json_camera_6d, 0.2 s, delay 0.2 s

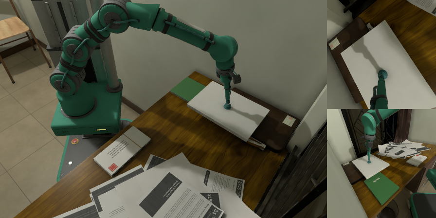R 288 -7 1036, 25 67 70, -87 47 -14, 0. Camera 833, 0 -68 -74
{"arm": {"position": [0.288, -0.007, 1.036], "rotation": [0.424, 0.573, -0.702, -0.872, 0.469, -0.144], "gripper": 0.000}}

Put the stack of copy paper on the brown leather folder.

{"arm": {"position": [0.362, -0.005, 1.034], "rotation": [0.429, 0.559, -0.710, -0.864, 0.483, -0.141], "gripper": 0.000}}
